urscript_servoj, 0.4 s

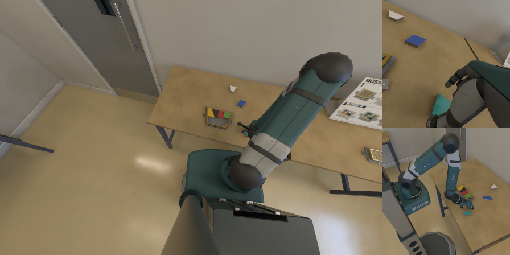R joints 31 48 143 -51 16, 387 -172 47, 14 11 -98, 71 -70 2, 46, tips 15 5 125, 15 88 126, 6 44 74. Torso joints 771. Base. Head 5 66. Camera -1 178 849, 41 4 -91, 9 -100 0
servoj([0.5475, 0.8451, 2.5038, -0.8949, 0.2865])
rq_move(134)
set_thumb([0.015, 0.005, 0.125])
set_index([0.015, 0.088, 0.126])
set_middle([0.006, 0.044, 0.074])
set_torso([0.771])
set_base([0.000, 0.000, 0.0000])
set_head([0.0900, 1.1486])

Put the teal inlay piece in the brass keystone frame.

servoj([0.6047, 0.8576, 2.5052, -0.9062, 0.3033])
rq_move(135)
set_base([0.000, 0.000, -0.0001])
